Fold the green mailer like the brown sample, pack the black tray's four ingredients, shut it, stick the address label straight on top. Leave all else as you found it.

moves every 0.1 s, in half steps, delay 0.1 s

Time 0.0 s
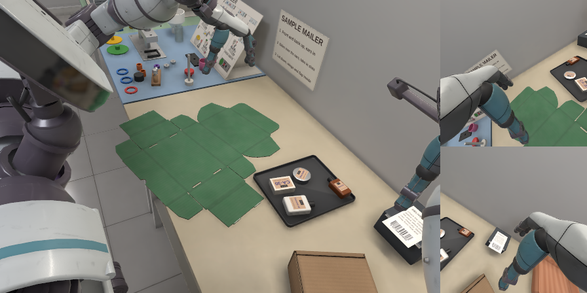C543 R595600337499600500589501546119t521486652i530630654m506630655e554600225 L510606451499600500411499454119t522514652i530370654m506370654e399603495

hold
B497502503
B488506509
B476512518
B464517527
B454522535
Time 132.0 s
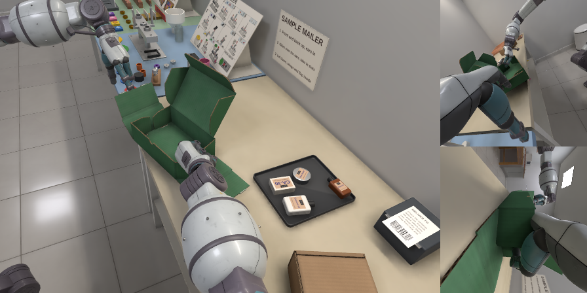C543 R496665419545552573422483560000t521547633i528565635m509556578e514613257 L420649484512598487433518572083t522512652i522371653m509446593e295615478

Lt504479503i509501501m499502491
Lt504468504i506508503m499502491
Lt504469501m500502492
Lt503472499m500502495
Lt502482498i500502500
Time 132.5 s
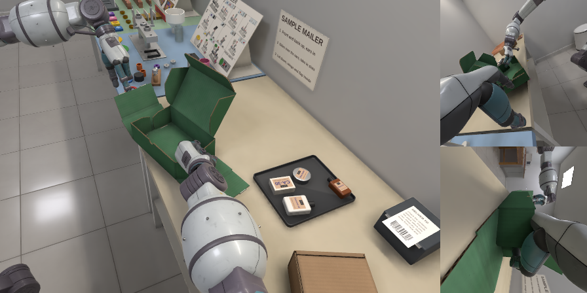C543 R496665419545552573422483560000t521547633i528565635m509556578e514613257 L420649484512598487433518572047t526482656i530380656m508449583e295615478

hold
Li501503500
Li500507501
Li500508501
Li500507501
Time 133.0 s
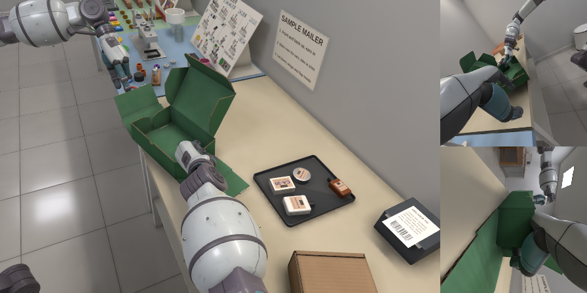C543 R496665419545552573422483560000t521547633i528565635m509556578e514613257 L420649484512598487433518572026t528464654i530385657m508450580e295615478

Li500505500
Li500504500
L506504498i500503499
L520508477492500494500i500503499
L534510454484498485500i500504499
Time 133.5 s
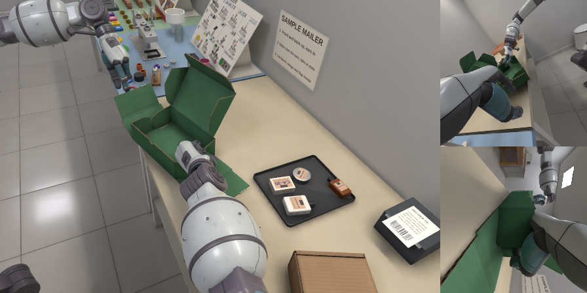C543 R496665419545552573422483560000t521547633i528565635m509556578e514613257 L420649484512598487433518572021t528464654i530394657m508450580e295615478

R504522505 L545512448480498480500i500506499
L546512452480500480500i500506499e509524498
L548510455479500482500i499507499
L550508454477500480500i499506498
L550506451479500479500i499505498
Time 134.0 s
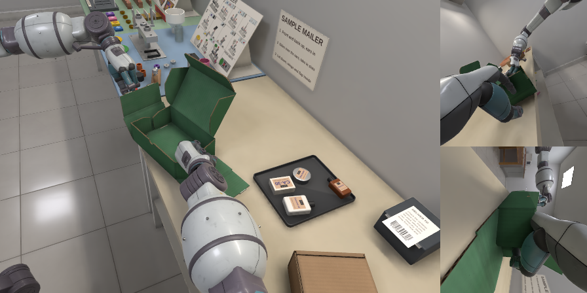C543 R496665419545552573422483560000t521547633i528565635m509556578e514613257 L432650470527592471437540566017t528464654i530403656m508450580e297622478

L550506451481500482500i500503498
L551506452488500489500i501499499e526524499
L547508456497500497500i502495501
L541514462509500508500i502491502
L535522467519500518500i502487502
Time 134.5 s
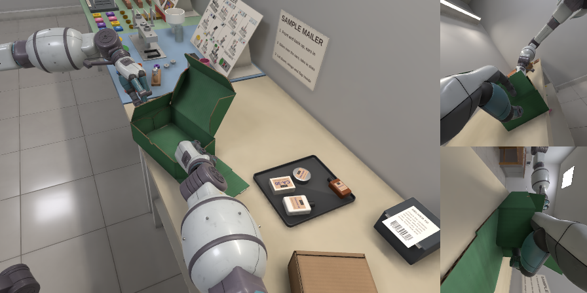C543 R496665419545552573422483560000t521547633i528565635m509556578e514613257 L445650456538584460442555561011t528464654i530416652m508450580e305629478

L527528476523498523500i501484502
L516530488521498521500i499489501
L506528498517500517500i497497501e519474510
L503528500515500514500i496505501
L500528503512500511500i497510501
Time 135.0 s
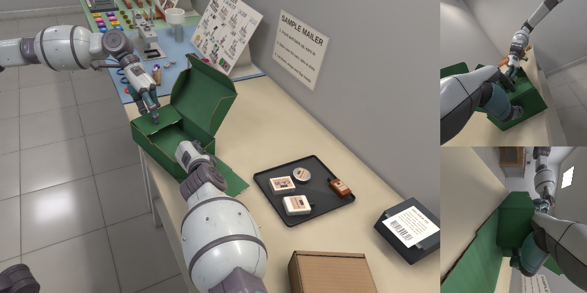C543 R496665419545552573422483560000t521547633i528565635m509556578e514613257 L449656452523594475435535568020t528464654i530396655m508450580e312624480

L497528503509500508500
L498538504
L500546503
L500548503i499503500
L500546503i499504500m499502506
